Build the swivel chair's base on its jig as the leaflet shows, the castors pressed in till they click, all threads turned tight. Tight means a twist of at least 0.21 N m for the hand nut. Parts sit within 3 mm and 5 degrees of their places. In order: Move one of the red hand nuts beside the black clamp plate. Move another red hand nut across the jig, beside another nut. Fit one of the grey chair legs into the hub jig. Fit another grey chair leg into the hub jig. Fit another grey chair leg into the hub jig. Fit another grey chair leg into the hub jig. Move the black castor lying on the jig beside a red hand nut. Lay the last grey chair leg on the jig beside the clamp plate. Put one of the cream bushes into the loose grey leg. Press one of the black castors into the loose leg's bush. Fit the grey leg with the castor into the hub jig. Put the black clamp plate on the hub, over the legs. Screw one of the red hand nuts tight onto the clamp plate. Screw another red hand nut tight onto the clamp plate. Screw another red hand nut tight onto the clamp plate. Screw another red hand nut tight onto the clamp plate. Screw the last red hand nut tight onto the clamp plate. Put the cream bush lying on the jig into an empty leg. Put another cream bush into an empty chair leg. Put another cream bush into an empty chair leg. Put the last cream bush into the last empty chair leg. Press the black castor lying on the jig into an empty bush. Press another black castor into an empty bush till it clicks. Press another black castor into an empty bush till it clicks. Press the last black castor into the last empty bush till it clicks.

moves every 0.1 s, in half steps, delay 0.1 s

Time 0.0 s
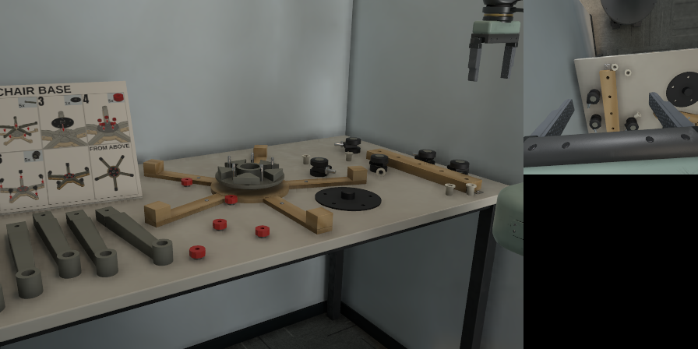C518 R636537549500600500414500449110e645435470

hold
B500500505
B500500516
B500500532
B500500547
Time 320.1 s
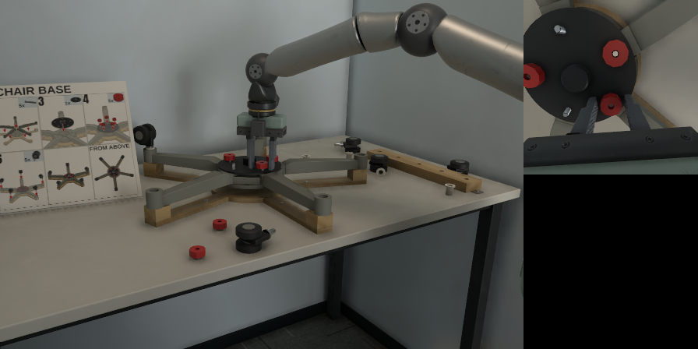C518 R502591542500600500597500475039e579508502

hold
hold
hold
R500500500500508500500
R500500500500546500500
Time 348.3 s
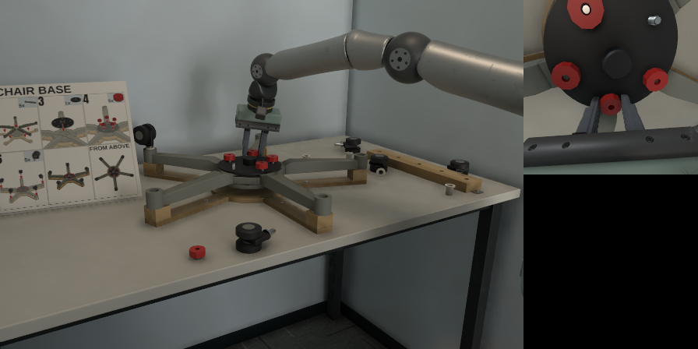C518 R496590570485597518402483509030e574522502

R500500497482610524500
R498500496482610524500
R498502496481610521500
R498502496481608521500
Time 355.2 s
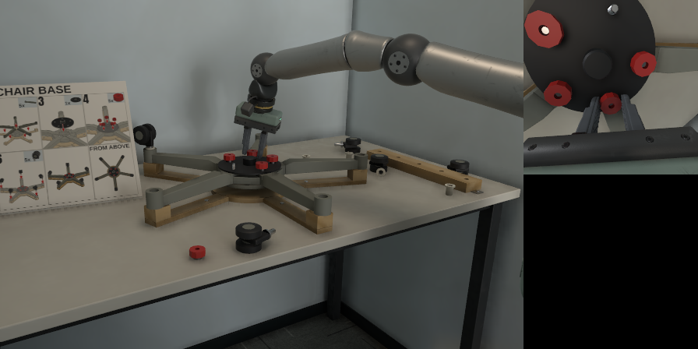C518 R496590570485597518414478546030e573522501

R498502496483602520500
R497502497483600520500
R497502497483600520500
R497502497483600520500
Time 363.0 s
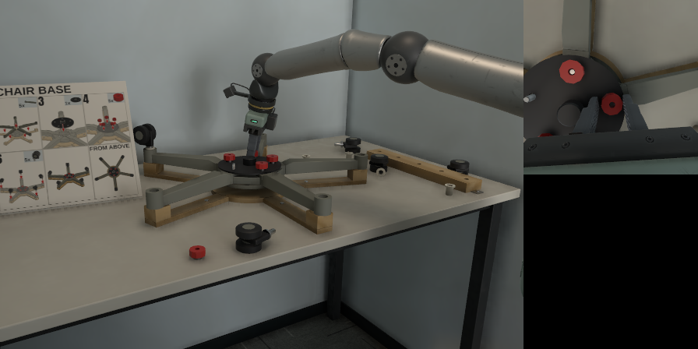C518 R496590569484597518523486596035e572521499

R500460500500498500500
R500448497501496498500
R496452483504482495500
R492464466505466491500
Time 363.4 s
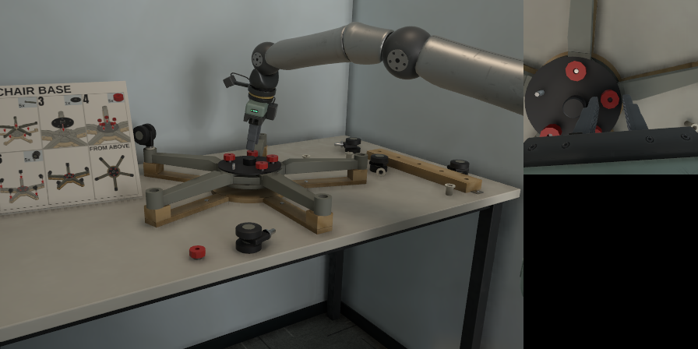C518 R496581569484597518520485597035e572516497

R488482447506446487500e498458475
R484496433509428481517e499458467
R482504423510420480500
R482506420509418481500
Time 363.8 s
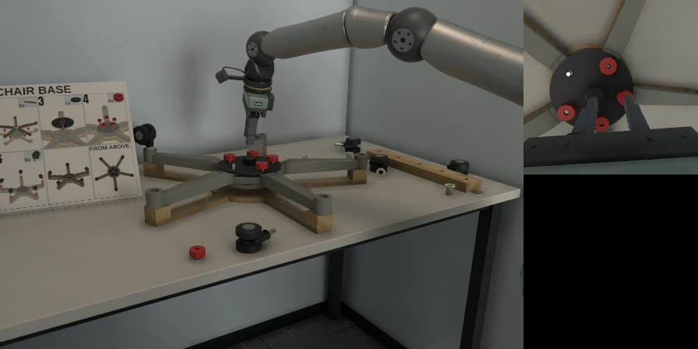C518 R493578556487598517473480594052e571507490

R484506422507418480500
R484506422507418480500
R482508420507416480500
R484506422504416480500
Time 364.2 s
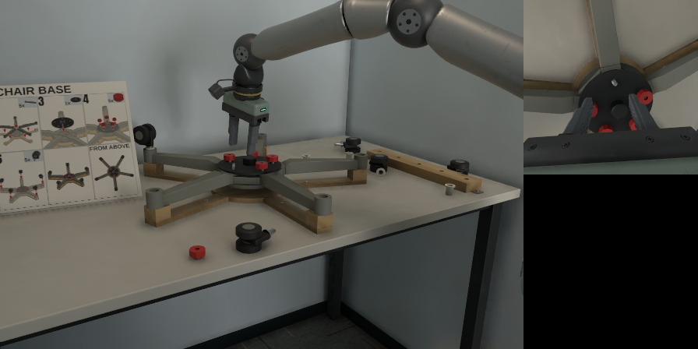C518 R490579541491598517425482563052e570503484

R482508420504416480500
R484506422503416481500
R482506420502416480500
R482508423502418480500
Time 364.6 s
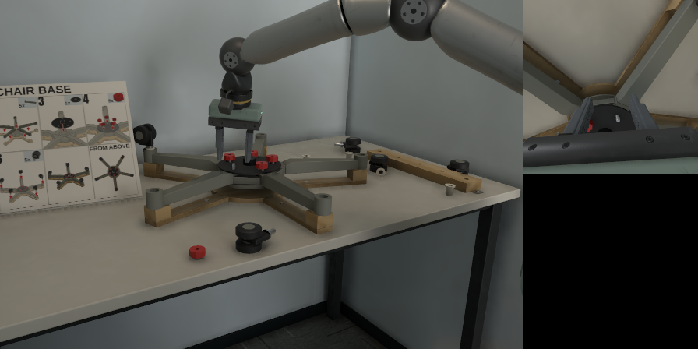C518 R485580521496599516400496495052e568500477

R482508420500418482500
R484506422500416482500
R484506422499416480500
R484506422497416482500
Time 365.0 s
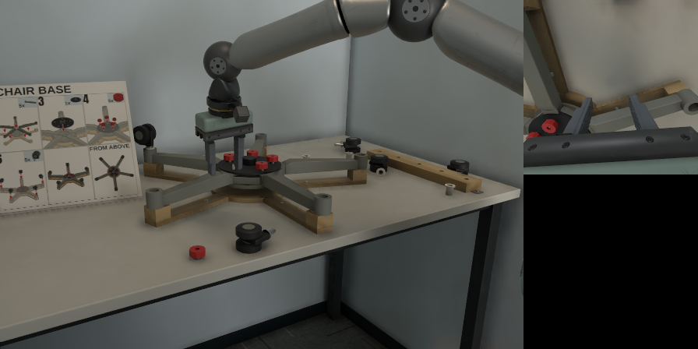C518 R482582503501599515424510436052e565501471

R484506422497416482500
R484508422497416482500
R482508420495416482500
R484506422492416482500
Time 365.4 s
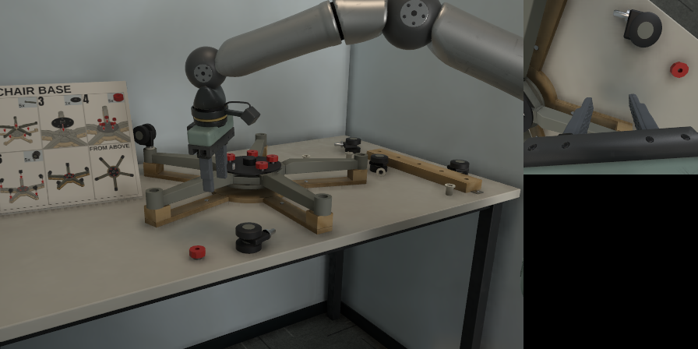C518 R478584486505599515481515403052e562505466

R482508420492416482500
R482508423493418483500
R484508424493420483500
R486506431492428485500
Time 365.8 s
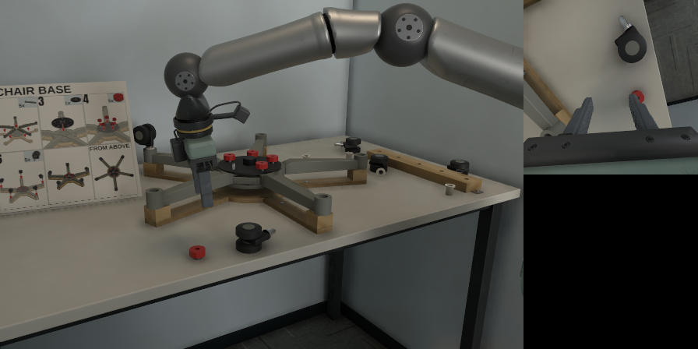C518 R474585468509599514545508411052e557513458

R488504450494446489500
R492502469495466493500
R498502485497482497500
hold
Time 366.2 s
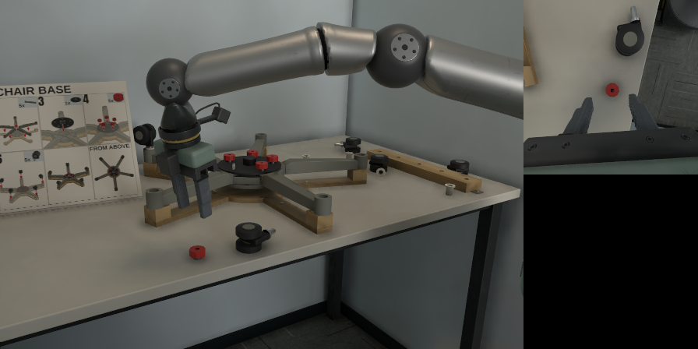C518 R472586458512598513574500433052e555518454

hold
hold
R494500510500486503500
R486498522503468505460
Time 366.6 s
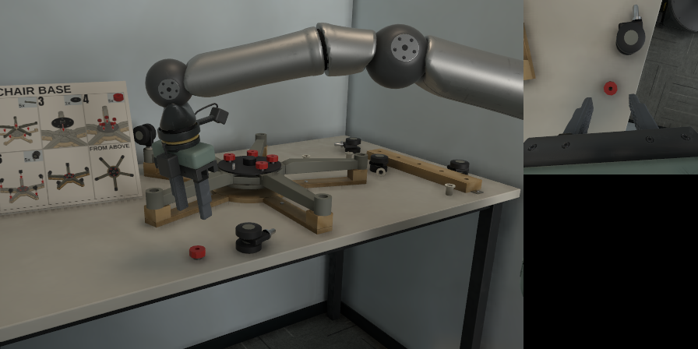C518 R472586458511599513576500435052e555517454

R478496540506446508460e512480526
R472496553509426511460
R469494563514416512478
R466494563519412512500
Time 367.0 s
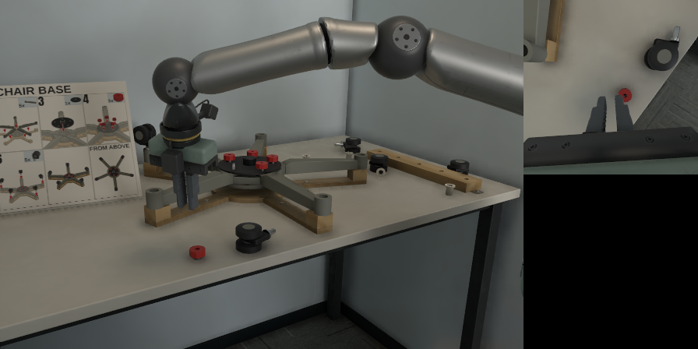C518 R467585467499598519594507468012e557513459

R464494565526412510500
R464492565532414507500
R466492560534418504500
R470492556536424502500
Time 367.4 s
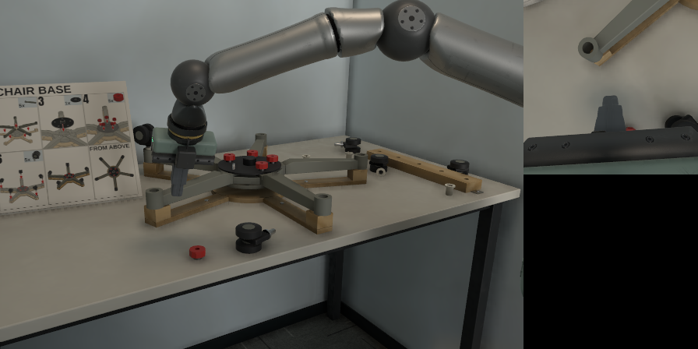C518 R459584482474592530589511543000e562507468

R476494543528444501500
R485496529520464502500
R494500513510482501500
R499498504
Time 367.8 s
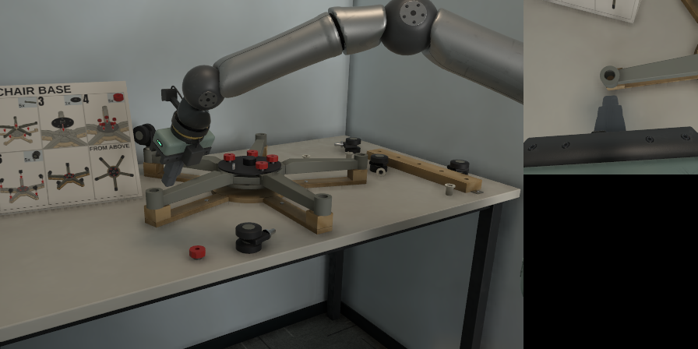C518 R454583491461585535567500575000e563505471

hold
hold
R499514502
R495528503
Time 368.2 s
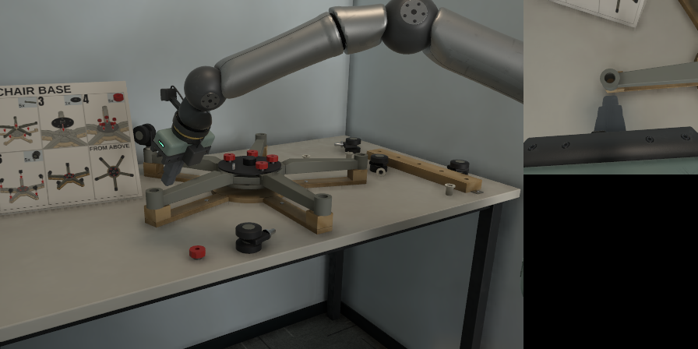C518 R454584491460585535566500575000e563506471

R492538506
R493540508
R495538506
R496532505
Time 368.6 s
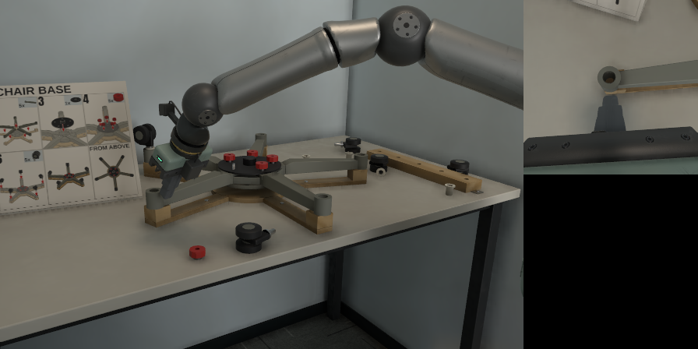C518 R452592492461585535566500575000e561512471

R496518502
R499506502
R497500503
R496498505
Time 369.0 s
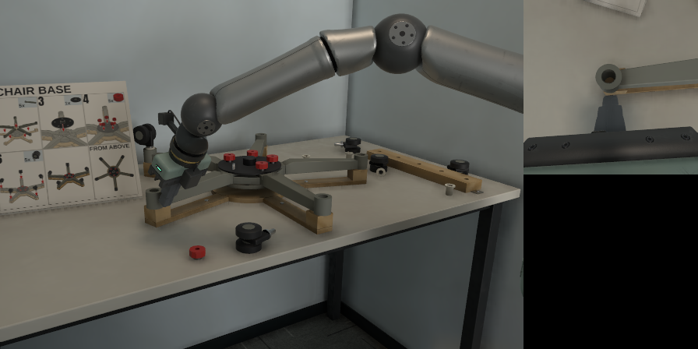C518 R452594493461585535566500575000e560514471

R495500503
R495500503
R495500503
R496500505
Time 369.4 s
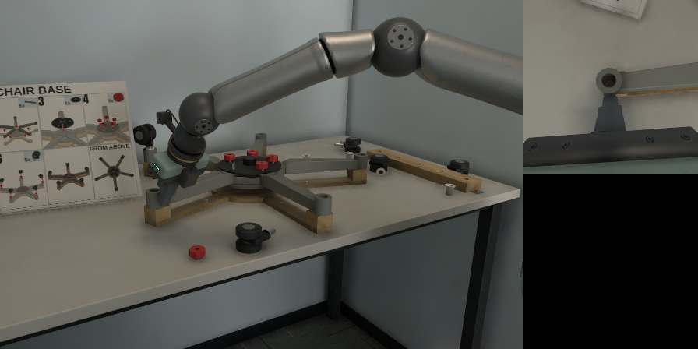C518 R451594494461585535566500575000e559515471

R496500505
R496500505
hold
hold
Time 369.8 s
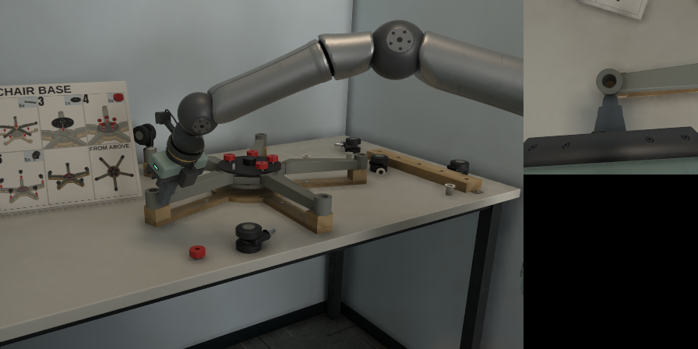C518 R450594494461585535566500575000e559516472

R496500505
hold
R496500505
hold
hold
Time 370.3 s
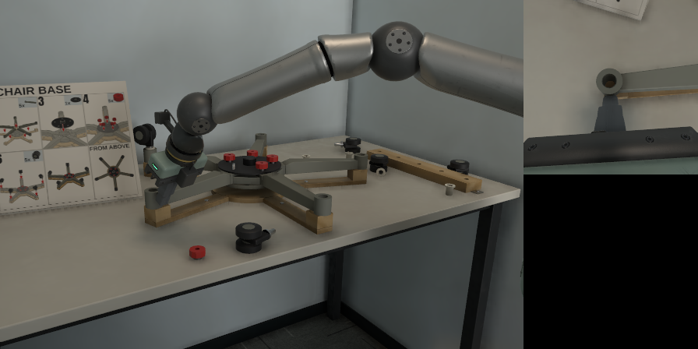C518 R450595494461585535566500575000e559517471

hold
R505496497
R512490492
R518472486
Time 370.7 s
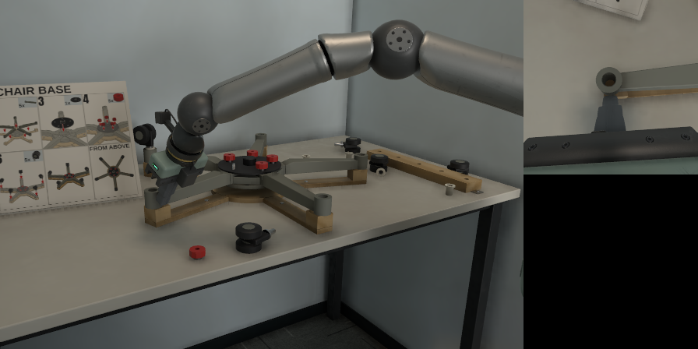C518 R451593494461585535566500575000e560514472

R517458483e519456503
R516450485e519458503
R515456489e516464500
R508474494e508480499
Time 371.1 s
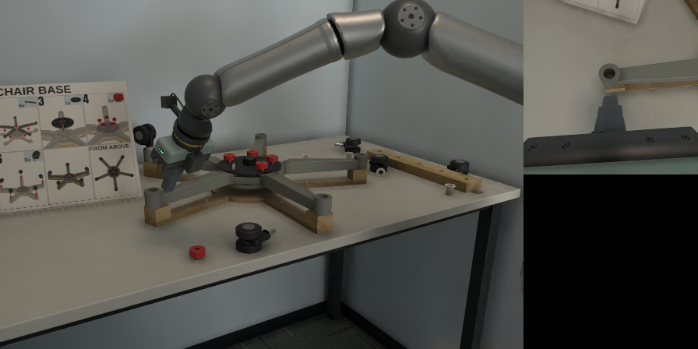C518 R455584490460585535566500575000e564505472

R501492498e503496500
hold
hold
R520504462490508494540
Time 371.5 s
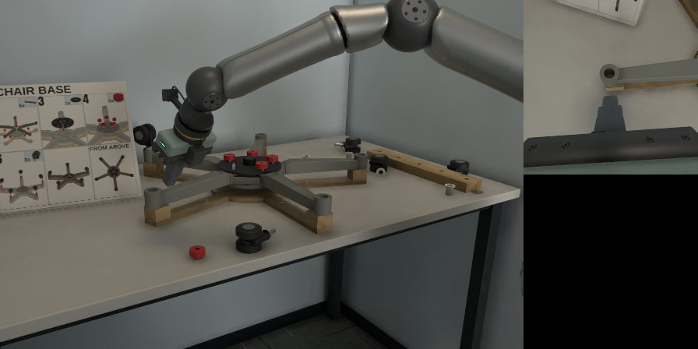C518 R455583490461585535566500575000e564504472

R543508424479518484540
R556508400473524479540
R561512394471528475525
R559510397474526475500
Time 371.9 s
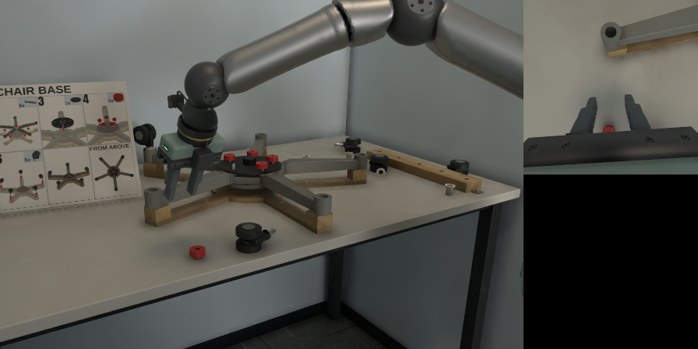C518 R466585470478595523578503562053e564501468

R550508410477522477500
R531504450486514485500
hold
R501502498
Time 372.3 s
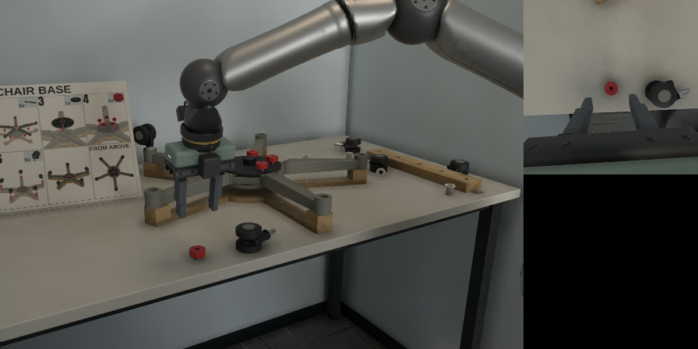C518 R473586458491598515585500553053e563501465

hold
hold
hold
R499512502
R499528502
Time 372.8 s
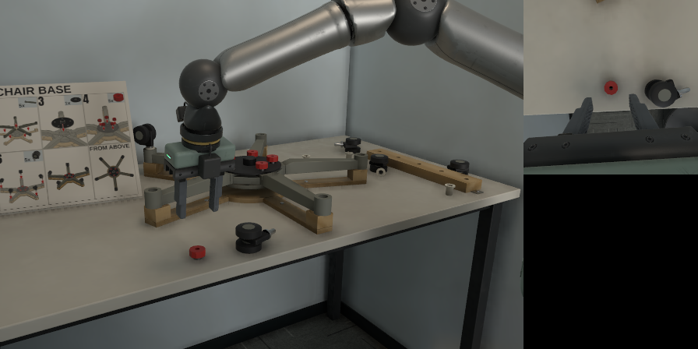C518 R473586458491598515585500553053e563502465

R497548503
R496560505
R496564505
R499558504
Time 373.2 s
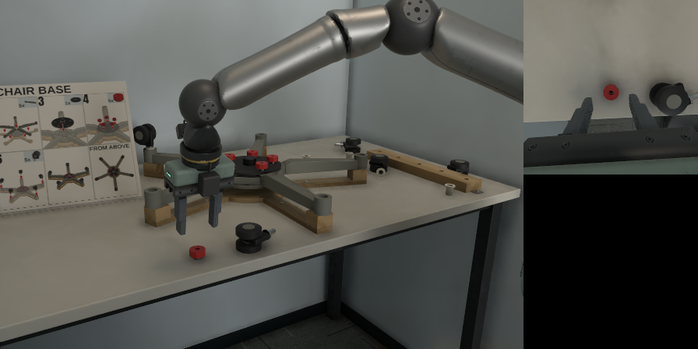C518 R472597459491599515585500553053e560508465

R500546503
R499534502
R499522502
R500516500
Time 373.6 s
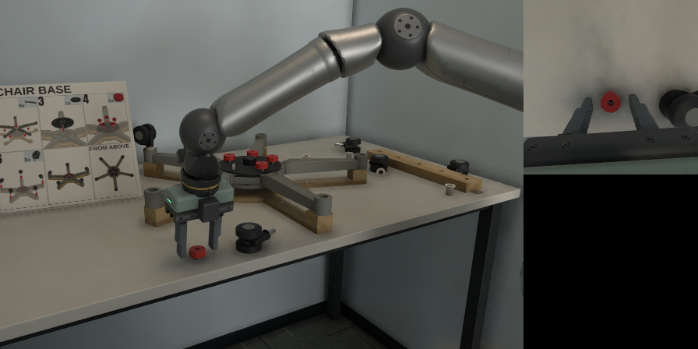C518 R472607459491598515585500553053e559512465

hold
hold
hold
R500500500500500500460
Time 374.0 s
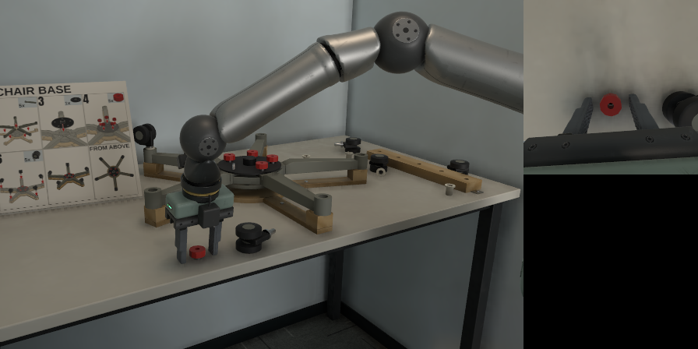C518 R472608459491598515585500553053e558513465

R500500500500500500460
R500500500500500500468
hold
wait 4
R500490500
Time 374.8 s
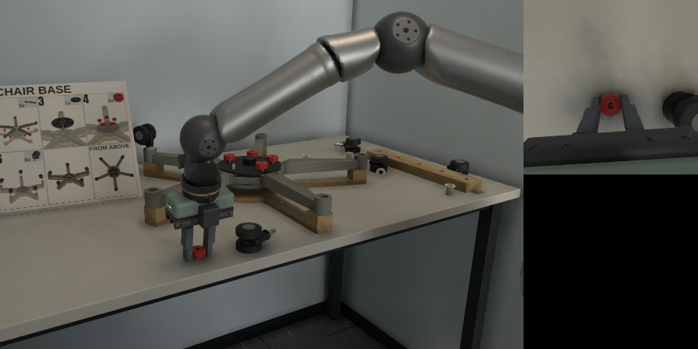C518 R472608459491598515585500553029e558513465

R500478503
R503466518
R505460537500498500500e516480530
R510460567500496500500e521480545
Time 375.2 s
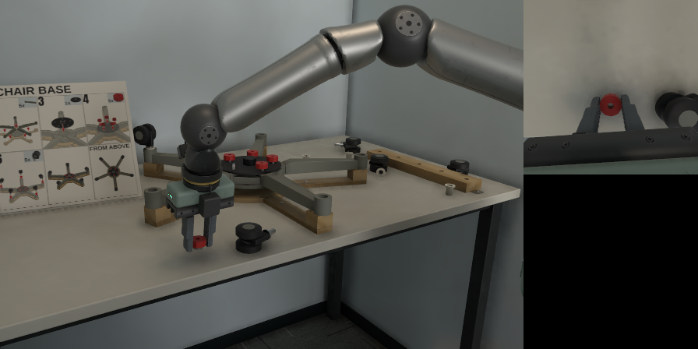C518 R473601463491598515584500554029e561509468

R514466593500494500500
R517470605498494499500
R517472611500494500500
R516474615500492500500
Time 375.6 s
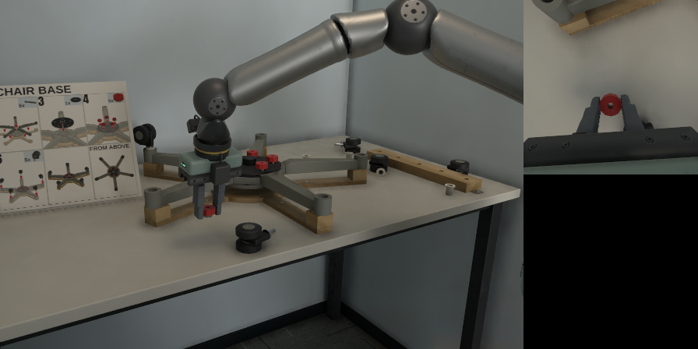C518 R476594486490598514582500558029e567505480

R519472615500492500500
R519472615500494500500
R519474615500494500500
R517474614500494500500
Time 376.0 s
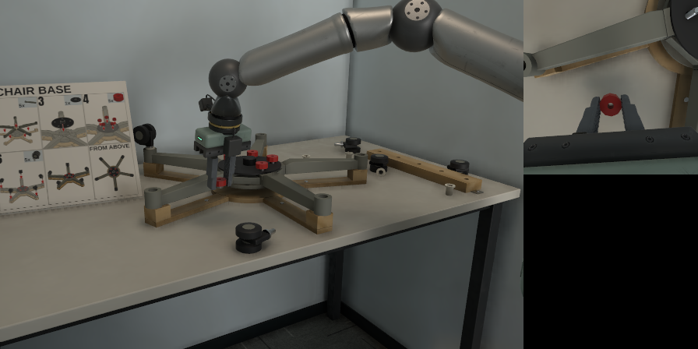C518 R480589508489599513579500562029e571505489

R517474614500492500500
R516476612502492501500
R517482605502494501500
R514494581500496500500
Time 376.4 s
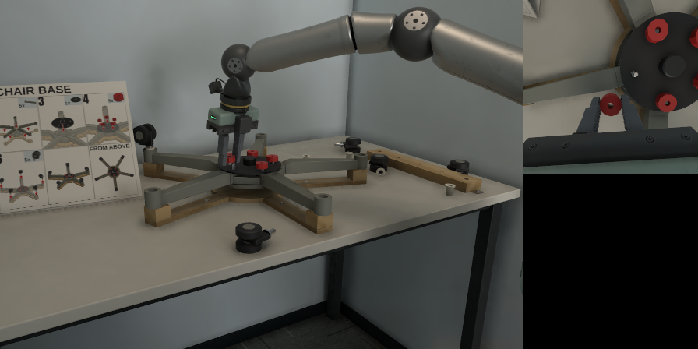C518 R484583536488598513575500566029e575512499

R509508556
R503516530
R501516511503498500500
R499510502
